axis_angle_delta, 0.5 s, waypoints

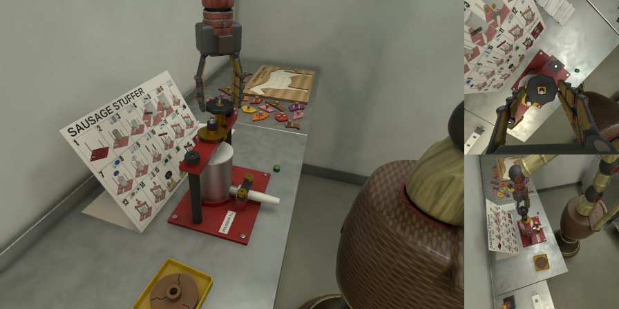R 561 110 273, -1 0 -100, -55 -84 1, 76. Camera 185 618 560, 45 -68 -58, -83 -56 2

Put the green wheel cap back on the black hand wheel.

position: 0.0 0.0 1.0; rotation: 0.10 0.27 -0.96 0.5; gripper: 8.4
